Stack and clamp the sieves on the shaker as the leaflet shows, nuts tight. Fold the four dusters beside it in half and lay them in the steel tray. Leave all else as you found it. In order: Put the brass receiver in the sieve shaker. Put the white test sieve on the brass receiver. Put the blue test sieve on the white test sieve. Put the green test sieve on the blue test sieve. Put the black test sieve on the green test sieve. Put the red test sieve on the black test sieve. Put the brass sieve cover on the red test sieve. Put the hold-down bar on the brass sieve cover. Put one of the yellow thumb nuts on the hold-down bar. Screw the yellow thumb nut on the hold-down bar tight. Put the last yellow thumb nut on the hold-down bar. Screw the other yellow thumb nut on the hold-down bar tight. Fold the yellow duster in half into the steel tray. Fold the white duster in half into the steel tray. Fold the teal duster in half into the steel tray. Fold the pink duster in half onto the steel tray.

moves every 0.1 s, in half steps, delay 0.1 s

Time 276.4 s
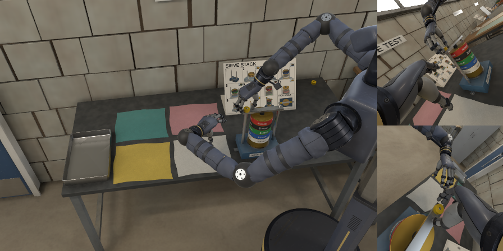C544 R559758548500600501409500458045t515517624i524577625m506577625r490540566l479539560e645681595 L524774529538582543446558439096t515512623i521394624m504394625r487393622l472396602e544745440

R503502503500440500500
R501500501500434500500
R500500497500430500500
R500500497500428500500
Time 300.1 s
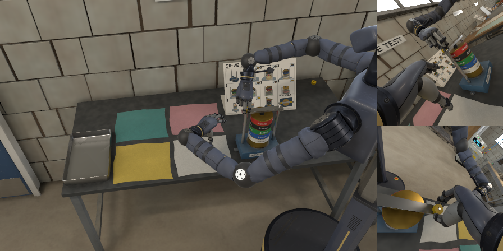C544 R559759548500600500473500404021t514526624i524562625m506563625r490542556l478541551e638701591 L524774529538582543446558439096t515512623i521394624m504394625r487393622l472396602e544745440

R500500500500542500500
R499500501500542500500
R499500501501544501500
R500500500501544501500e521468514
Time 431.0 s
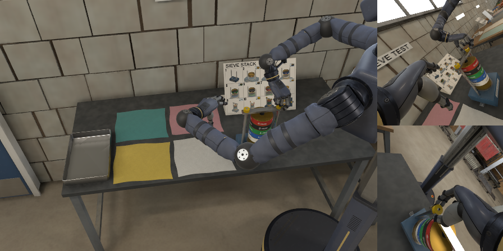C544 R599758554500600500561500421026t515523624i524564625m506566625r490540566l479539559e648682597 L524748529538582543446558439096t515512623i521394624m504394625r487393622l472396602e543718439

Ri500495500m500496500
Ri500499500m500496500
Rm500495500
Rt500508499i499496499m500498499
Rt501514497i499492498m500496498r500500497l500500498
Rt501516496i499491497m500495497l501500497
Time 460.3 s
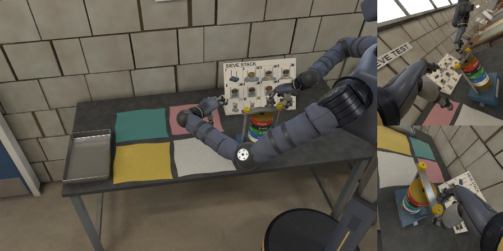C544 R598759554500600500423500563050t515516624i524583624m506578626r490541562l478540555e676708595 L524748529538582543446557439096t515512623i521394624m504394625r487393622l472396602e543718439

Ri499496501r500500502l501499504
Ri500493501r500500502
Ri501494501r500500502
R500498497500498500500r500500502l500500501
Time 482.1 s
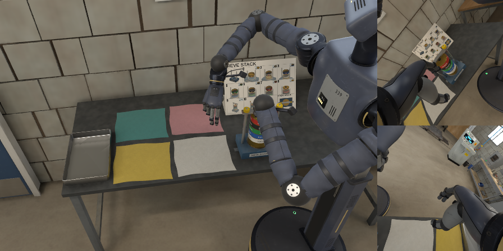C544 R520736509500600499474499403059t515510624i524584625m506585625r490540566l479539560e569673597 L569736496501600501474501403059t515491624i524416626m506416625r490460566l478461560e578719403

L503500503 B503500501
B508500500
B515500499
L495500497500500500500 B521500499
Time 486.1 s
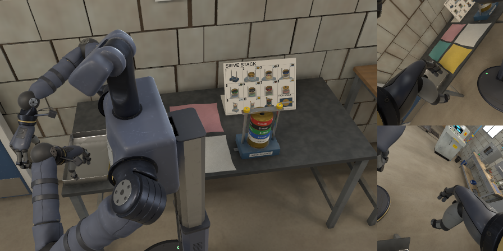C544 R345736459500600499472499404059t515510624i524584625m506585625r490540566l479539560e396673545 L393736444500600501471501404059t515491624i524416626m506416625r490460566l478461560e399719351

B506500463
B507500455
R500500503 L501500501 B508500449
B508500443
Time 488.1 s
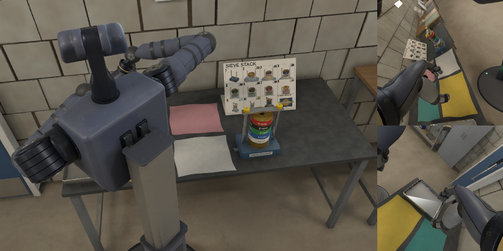C544 R414736549499600499404498474059t515510624i524584625m506585625r490540566l479539560e514673550 L426736500501600500403501474059t515491624i524416626m506416625r490460566l478461560e350719446

B507500458
R497500497 B505500466
B504500474
B503500482
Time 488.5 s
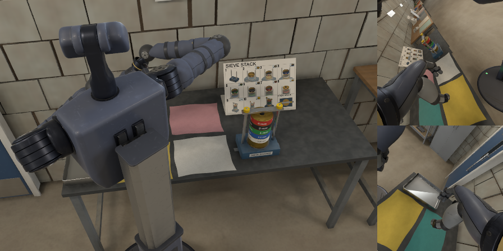C544 R425736553499600499401498484059t515510624i524584625m506585625r490540566l479539560e525673543 L433736503501600500401501485059t515491624i524416626m506416625r490460566l478461560e350719458

R499498499 B501500490
R497498500
hold
L499500499
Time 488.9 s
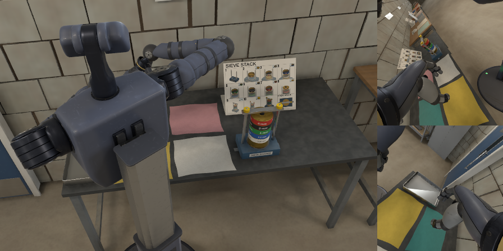C544 R427736553499600499401499486059t515510624i524584625m506585625r490540566l479539560e527673542 L434736504501600500401501487059t515491624i524416626m506416625r490460566l478461560e351719460

hold
hold
hold
hold
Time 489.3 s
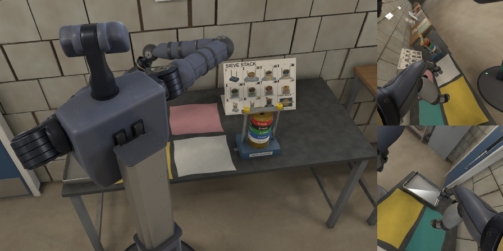C544 R427736553499600499401499486059t515510624i524584625m506585625r490540566l479539560e527673542 L434737504501600500401501487059t515491624i524416626m506416625r490460566l478461560e351719459

hold
R500504500 L500504500
R500514500e500514500 L500514500e500514500
R500524500e500526500 L500524500e500526500
R500530500e500534500 L500530500e499534501
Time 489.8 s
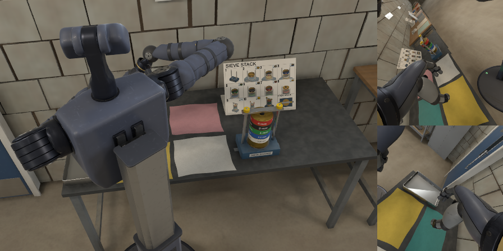C544 R427739553499600499401499486059t515510624i524584625m506585625r490540566l479539560e527676542 L434740504501600500401501487059t515491624i524416626m506416625r490460566l478461560e351722459

R500538500e500538500 L500536500e500538500
R499546499e500542500 L499546499e500542497
R499550499e499542501 L499552499e499544496
R500548500e499542501 L500548500e500544497
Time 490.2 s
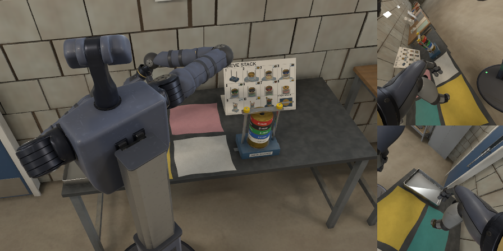C544 R427749553499600499401499486059t515510624i524584625m506585625r490540566l479539560e526685543 L434750504501600500401501487059t515491624i524416626m506416625r490460566l478461560e351731459

R500542500e500542500 L500542500e500542500
R500540500e500542500 L500538500e500540500
R500536500e500540500 L500536500e500538500
R500536500e500536500 L500534500e500536500
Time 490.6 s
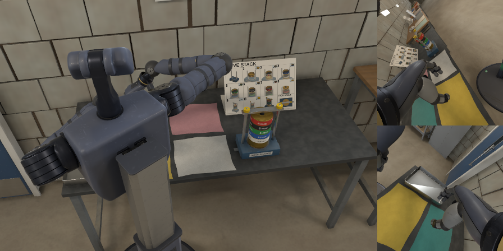C544 R427757553499600499401499486059t515510624i524584625m506585625r490540566l479539560e526692543 L434758504501600500401501487059t515491624i524416626m506416625r490460566l478461560e351738459

R500536497e500536500 L500536500e500536500
R499536499e500536500 L500536500e500536500
R500536500e500536500 L500536497e500538500
R500538500e500538500 L500540497e500540500
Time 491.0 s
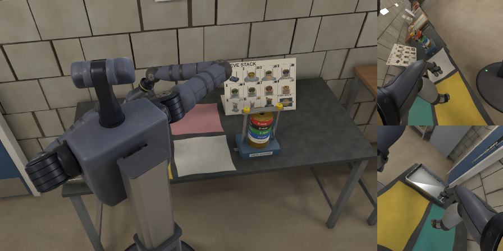C544 R427767553499600499401499486059t515510624i524584625m506585625r490540566l479539560e526702543 L434767504501600500401501487059t515491624i524416626m506416625r490460566l478461560e351748459

R500538500e500540500 L500540500e500540500
R500536500e500540500 L500536500e500538503
R500540500e500540500 L500538500e499540501
R500542500e500542500 L500542500e500542500
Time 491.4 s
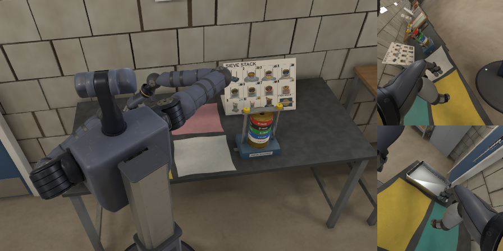C544 R427775553499600499401499486059t515510624i524584625m506585625r490540566l479539560e526711543 L434776504501600500401501487059t515491624i524416626m506416625r490460566l478461560e351757459

R500540500e500542500 L500542500e500542500
R500542500e500542500 L500542500e500542500
R500544500e500542500 L500542500e500542500
R499542499e500542500 L500542500e500542500
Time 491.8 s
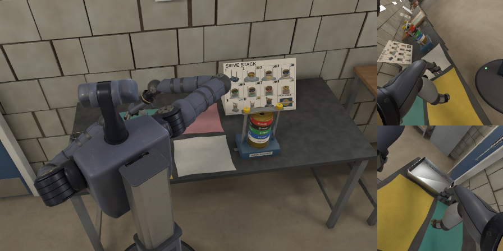C544 R427785553499600499401499486059t515510624i524584625m506585625r490540566l479539560e526721543 L434785504501600500401501487059t515491624i524416626m506416625r490460566l478461560e351766459

R499540499e500542500 L499540499e500542500
R500540500e501542499 L499540499e500542500
R500540500e501542499 L500540500e500540500
R501536499e501538499 L500536500e501538501
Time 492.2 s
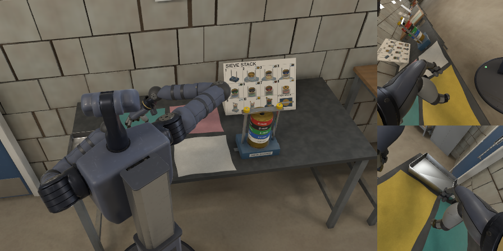C544 R427794553499600499401499486059t515510624i524584625m506585625r490540566l479539560e526730543 L434794504501600500401501487059t515491624i524416626m506416625r490460566l478461560e351776459

R501528499e501536499 L500528500e501534504
R500520500e501528499 L500518500e500526506
L500510500
hold
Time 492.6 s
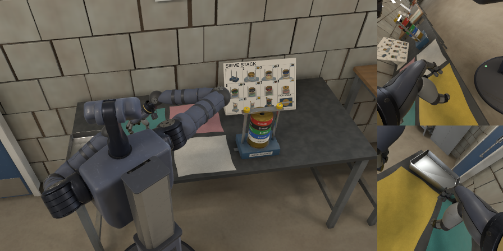C544 R427798553499600499401499486059t515510624i524584625m506585625r490540566l479539560e527736542 L434799504501600500401501487059t515491624i524416626m506416625r490460566l478461560e351781460

hold
hold
hold
R500516500 L500516500
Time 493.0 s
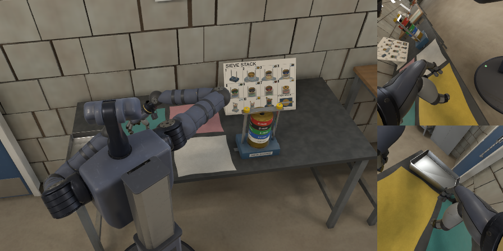C544 R427798553499600499401499486059t515510624i524584625m506585625r490540566l479539560e527736542 L434799504501600500401501487059t515491624i524416626m506416625r490460566l478461560e351781459

R501532501500502500500 L499530501500502500500
R501548504 L498544504
R503558506500502500500 L498556504500502500500
R503560506500504500500 L498562504500502500500
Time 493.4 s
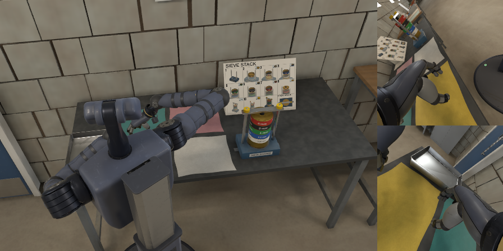C544 R427808554499600499401499487059t515510624i524584625m506585625r490540566l479539560e525738543 L433808504501600500401501488059t515491624i524416626m506416625r490460566l478461560e351784456

R503560506 L497558505500502500500
R503556503503502500500 L498552504500502500500
R504546504503502500500 L498546504
R501534504 L499536501500502500500
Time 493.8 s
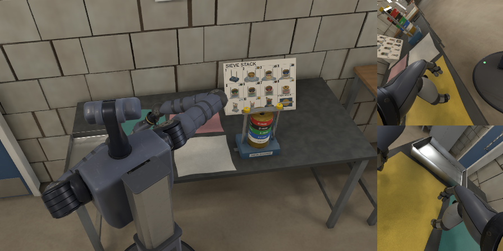C544 R428820555499600500401499489059t515510624i524584625m506585625r490540566l479539560e523742544 L433820505501600500401501489059t515491624i524416626m506416625r490460566l478461560e352788453

R501524501500502500500 L499524501
R500512500 L499512501
R500504500
hold
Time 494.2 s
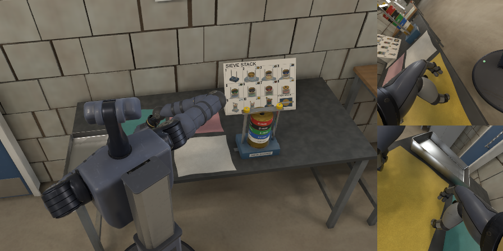C544 R428824556499600500400499490059t515510624i524584625m506585625r490540566l479539560e522743545 L433823506501600500400501490059t515491624i524416626m506416625r490460566l478461560e353789452

hold
R500504500 L500504500501500499500
R500508500500500503500 L500510500
R500510500 L500510500
R500508500 L500508500
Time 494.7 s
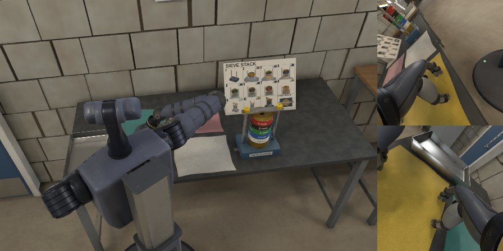C544 R428825556498600500400498490059t515510624i524584625m506585625r490540566l479539560e522743545 L433825506502600500401502490059t515491624i524416626m506416625r490460566l478461560e353789451

R500508500 L500508500
R500506500 L499506499
R499504499 L499504499
hold
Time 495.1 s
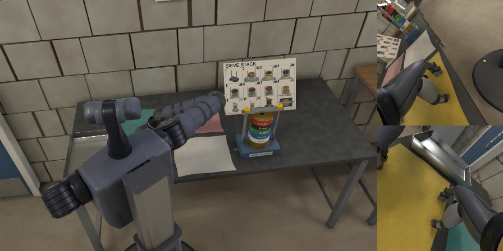C544 R428826556498600500401498490059t515510624i524584625m506585625r490540566l479539560e522744545 L433826506502600500401502490059t515491624i524416626m506416625r490460566l478461560e353790451

R501502499 L500502500
hold
Rt501500501
R500502500t501499501
Rt502499501
hold
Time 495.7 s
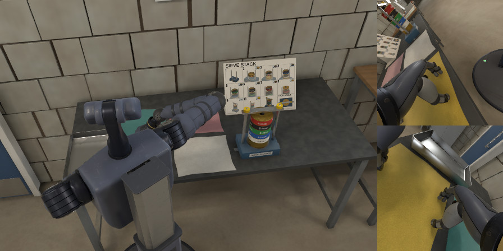C544 R428826556498600500401498490059t515510625i524584625m506585625r490540566l479539560e522744545 L433826506501600500400501490059t515491624i524416626m506416625r490460566l478461560e353790451

hold
L500502500
Rt501502500i500496500m500496500 Lt500495500i500504500m500504500
Rt501510500i500488500m500488500 Lt500488500i500511500m500512500
Li500512500
Ri500495500m500495500 L500504500500500497500i500503499m500502499r500500499l501500499
Rt501500500i500499500m500499500 Lt501481497i499507498m500505498r500500497l501500497
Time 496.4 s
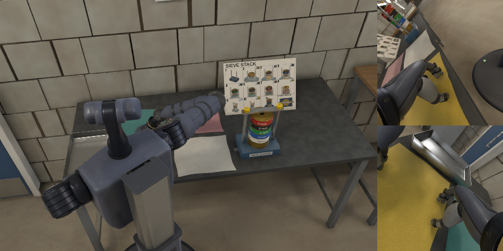C544 R428826556498600500400498490046t514512625i524573625m506574625r490540566l479539560e522744545 L433826506501600500400501490044t515485625i524425626m506426625r490460566l478461559e353790451

Rt501506499i500497499m500497499r500500499l500500499 L500504500t502473494i499510498m500509497
Rt501499499i500498500m500497500r499500500l500501500 Lr500500497
Rt501509499i500496499m500496499r500500499l500500499 Lt502483496i499509499m500509499r500500497l501500498
Rt500505500i500500501m500500501r500500501l500500501 Lt499516504i501495501m500495502r500500502l500500502
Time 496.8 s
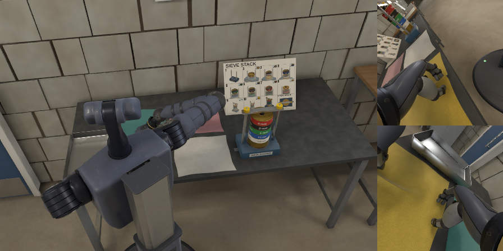C544 R428826556498600500400498490044t515512624i524571625m506572625r490540566l479539559e522744545 L433827506502600500401502490011t517460620i523433624m506434622r490460563l479461557e353790451

Rt500507500 Li501492502m500493503r500499503l500500502
Rt501508500i500498500m500498500r500501500l501500500 Li502490502
Rt502518498i499493499m500492498r500500497l501500498 Lt499510502i501492502r500500502l500500502
Rt502526495i499488497m500488496 Lt499508501i501495501
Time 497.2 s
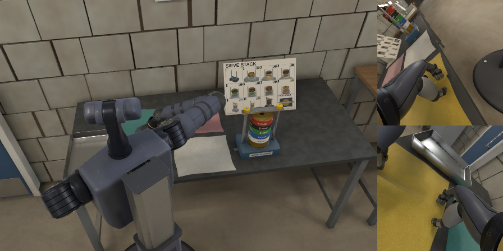C544 R428826556498600500400498490041t514514625i524570625m506570625r490540566l479539560e522744545 L433826506503600500401503490030t515474624i524428625m506429625r490459565l479461558e353790451

R499500501500500500500t502526494i499489497m500489496r500500497l501500497 L500500500
Rt501518495i499490497m500491497r500500497 Lt500507501
R500498500i499493499m500493499r500500497l501500497
Rt500505499i500495500m500495500r500500497 Li500499500
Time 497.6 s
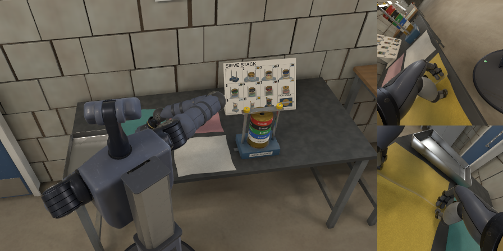C544 R428826556498600500400498490003t517540619i523558622m506558621r490540563l479539557e522744545 L433826506503600500401503490036t515478624i524425626m506428625r490460566l479461560e353790451

Rt500505499i500495500m500495500r500500497l500500498 Li500501500
Rt500501501i500496500m500497501l500500498 Li499503499
Rt499497502i500499500m500499501r500501497l500500498 L497502500
R500502500t499496502i500499500m500499501l500501498 L497504500
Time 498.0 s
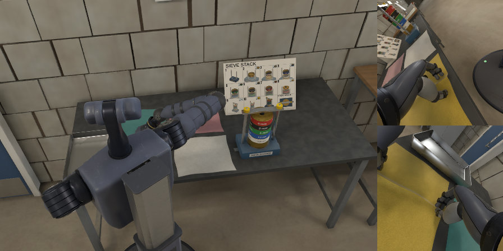C544 R428826556498600500400498490000t517540620i523555623m506555622r490540560l479539554e522744545 L433826506502600500401502490037t515479625i524426626m506428625r490460566l479461560e353790451

R500504500t499501500i500497500m500497500 Lt500496500i500505500m500505500
Rt501510497i499493499m500494498r499502499 L499506501t500496500
Rt501514495i499492498m499493497l500501499 Lt500495500i500505500m500505500
Rt501515494i499492497m499493497 Lt500495500i500505500m500505500
